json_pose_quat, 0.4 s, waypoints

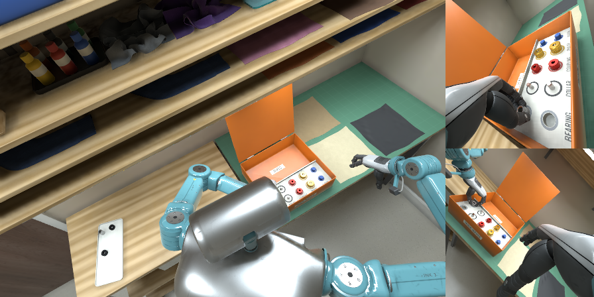R 471 -327 262, 0 0 -100, 63 78 0, 96, tips 15 -12 123, 21 106 124, 4 106 125. L 387 12 74, 0 0 -100, -100 -7 0, 13, tips 15 -33 124, 21 -60 125, 4 -61 125. Base. Camera -56 -77 1178, 48 29 -83, 29 -94 -16
{"right": {"position": [0.471, -0.327, 0.262], "rotation": [0.002, -0.334, -0.943, -0.001], "gripper": 0.096, "thumb": [0.015, -0.012, 0.123], "index": [0.021, 0.106, 0.124], "middle": [0.004, 0.106, 0.125]}, "left": {"position": [0.387, 0.012, 0.074], "rotation": [0.001, -0.732, 0.681, 0.000], "gripper": 0.013, "thumb": [0.015, -0.033, 0.124], "index": [0.021, -0.060, 0.125], "middle": [0.004, -0.061, 0.125]}, "base": [0.000, 0.000, 0.000]}

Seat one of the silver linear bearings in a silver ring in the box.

{"right": {"position": [0.471, -0.327, 0.263], "rotation": [0.001, -0.335, -0.942, -0.002]}, "left": {"position": [0.387, 0.012, 0.075], "gripper": 0.017, "thumb": [0.015, -0.031, 0.125], "index": [0.021, -0.063, 0.125], "middle": [0.004, -0.064, 0.125]}}
